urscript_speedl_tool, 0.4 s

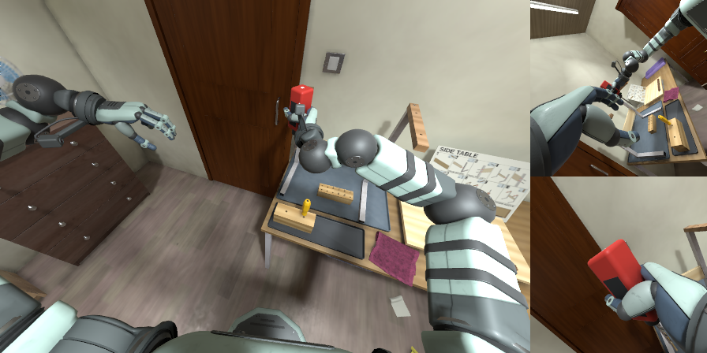R 67 242 470, -63 9 77, 77 -3 64, 6, tips 16 28 100, 16 50 102, 4 43 101, -10 50 101. L -242 249 337, 50 86 5, -86 50 -6, 52, tips 13 -7 104, 20 -71 106, 5 -72 105, -8 -34 55. Base. Head 6 48. Camera 821, 0 74 67, 100 0 0

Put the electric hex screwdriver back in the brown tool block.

speedl(in_tool([-0.268, 0.008, 0.019, -0.38, -0.01, 0.03]), a=5) # right
rq_move(255) # right
set_thumb([0.000, 0.000, 0.000]) # right
set_index([0.000, 0.000, 0.000]) # right
set_middle([0.000, 0.000, 0.000]) # right
set_ring([0.000, 0.000, 0.000]) # right
speedl(in_tool([0.001, 0.001, -0.001, 0.00, 0.00, 0.00]), a=5) # left
rq_move(92) # left
set_thumb([0.000, 0.000, 0.000]) # left
set_index([0.000, 0.000, 0.000]) # left
set_middle([0.000, 0.000, 0.000]) # left
set_ring([0.000, 0.000, 0.000]) # left
set_base([0.000, 0.000, 0.000])
set_head([0.00, 0.00])
